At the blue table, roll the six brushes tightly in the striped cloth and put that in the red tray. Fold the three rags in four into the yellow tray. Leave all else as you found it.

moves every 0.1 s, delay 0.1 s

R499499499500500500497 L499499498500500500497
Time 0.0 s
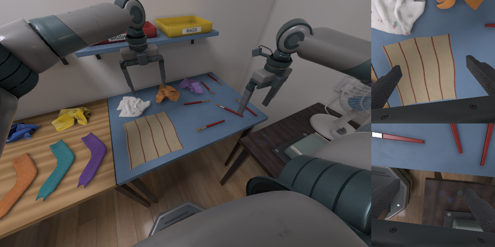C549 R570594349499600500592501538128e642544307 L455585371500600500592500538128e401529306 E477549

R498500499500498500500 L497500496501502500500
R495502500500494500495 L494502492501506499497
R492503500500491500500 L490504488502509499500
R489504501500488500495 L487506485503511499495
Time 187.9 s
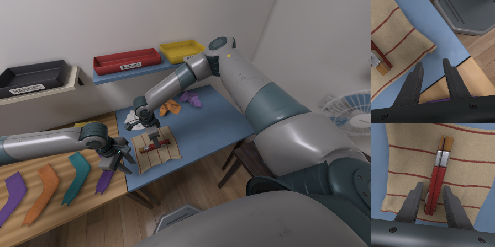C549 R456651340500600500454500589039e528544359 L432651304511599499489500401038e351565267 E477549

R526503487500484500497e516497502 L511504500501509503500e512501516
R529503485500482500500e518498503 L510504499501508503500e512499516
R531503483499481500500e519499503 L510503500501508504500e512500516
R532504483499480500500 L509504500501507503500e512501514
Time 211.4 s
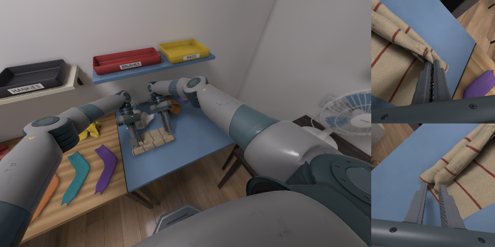C549 R470654364526573437415548521023e510575351 L429654338527571435469442424003e396579302 E477549

R499485498510507500500
R498485495512509500509
R497486495514512500500
R496488494514513500509
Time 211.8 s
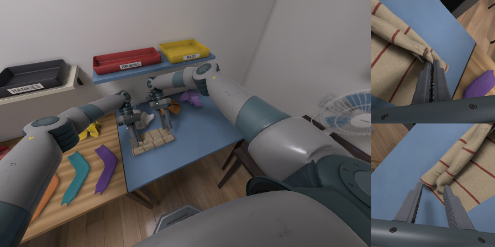C549 R469649364521581445418545534041e519563356 L429654338527571435469442424003e395579302 E477549

R495491494514514501500
R495493493513514502508
R494496491513514503500
R493498490512514504508e520480503
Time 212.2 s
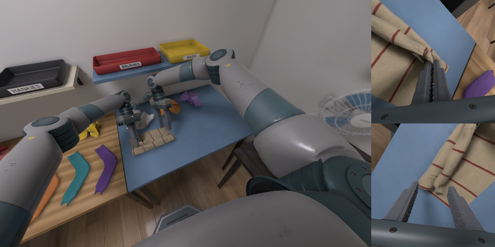C549 R467646362512589457425536555058e530553359 L429654338527571435469442424003e395579302 E477549

R492499487512514506500
R492499485513515507508
R492499483513515507500
R491499481513515506506
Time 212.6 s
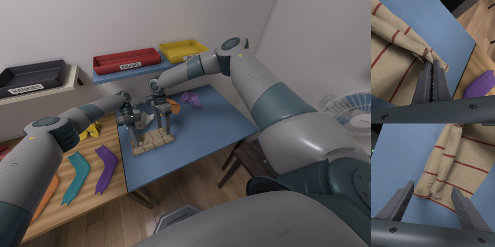C549 R465646357499596471435521573074e539545360 L429654338527571435469442424003e396580302 E477549

R491498482511514506500
R492498483510512506504
R494499486509510505500e503492499
R496499488507508504500e503499500
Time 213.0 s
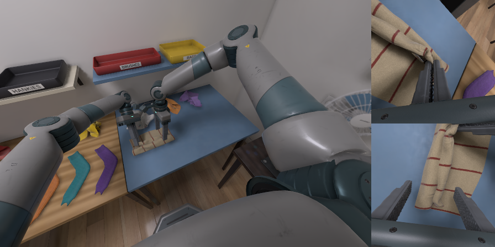C549 R461646352488598486447505585084e542537360 L429654338527571435469442424003e396580302 E477549

R497499493504505502500
hold
hold
hold
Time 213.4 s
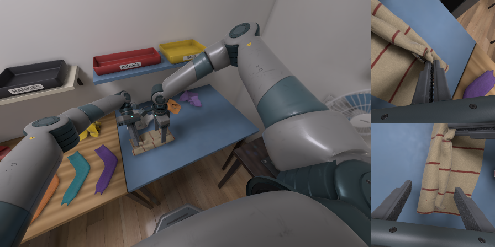C549 R460646350485599492452500588084e543535360 L429654338527571435469442424003e396579302 E477549

hold
hold
hold
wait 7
R500508500
